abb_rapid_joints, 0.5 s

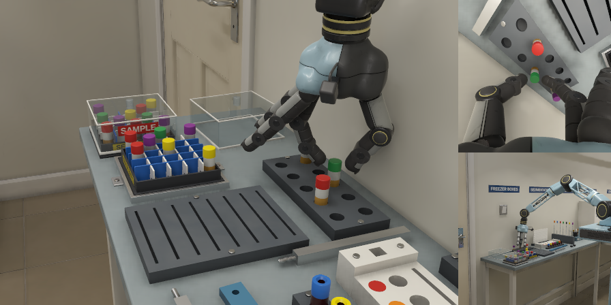R joints 25 63 41 85 -47 44 -102, 852 29 67, 9 9 -99, -68 73 0, 28, tips 0 -26 176, 30 122 159, 0 24 178, -30 125 157. Torso joints 592. Camera 439 -536 370, 36 84 -41, 92 -39 1
MoveAbsJ [25.1,63.2,41.2,84.6,-46.7,43.9,-102.1], vmax, fine, tool0;
g_MoveTo 27.5;
Set_thumb [0.0,-26.5,175.9];
Set_index [30.3,122.2,159.3];
Set_middle [0.0,24.3,178.0];
Set_ring [-30.3,124.6,157.0];
Set_torso [591.7];

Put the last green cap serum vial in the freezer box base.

MoveAbsJ [24.8,63.6,40.8,84.6,-47.0,43.2,-101.8], vmax, fine, tool0;
g_MoveTo 26.5;
Set_thumb [0.0,-24.6,175.9];
Set_index [30.3,125.4,156.1];
Set_middle [0.0,22.9,178.0];
Set_ring [-30.3,124.0,157.5];
